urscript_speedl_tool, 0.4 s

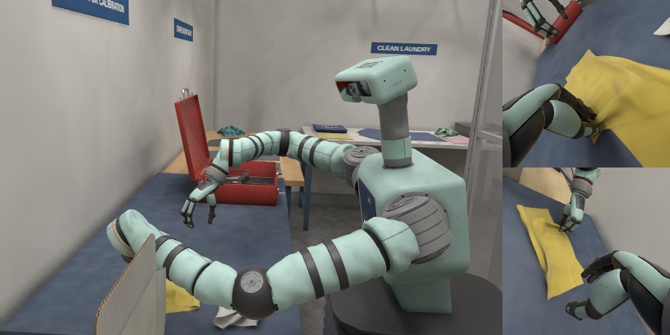R -121 422 1147, 0 100 0, -84 0 -54, 43, tips 13 11 104, 18 67 105, 3 68 105. L -213 514 946, 0 100 1, -3 1 -100, 1, tips 11 -29 106, 19 -45 106, 3 -39 106. Base. Camera 528, 1 23 97, 100 -4 0

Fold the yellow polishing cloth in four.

speedl(in_tool([-0.001, 0.001, 0.001, 0.00, 0.00, 0.00]), a=5) # right
rq_move(117) # right
set_thumb([0.000, 0.000, 0.000]) # right
set_index([0.000, 0.000, 0.000]) # right
set_middle([0.000, 0.000, 0.000]) # right
speedl(in_tool([0.002, 0.001, -0.010, 0.00, 0.00, 0.00]), a=5) # left
rq_move(255) # left
set_thumb([0.000, -0.018, -0.008]) # left
set_index([-0.002, 0.009, -0.005]) # left
set_middle([0.001, 0.004, -0.003]) # left
set_base([0.000, 0.000, 0.000])
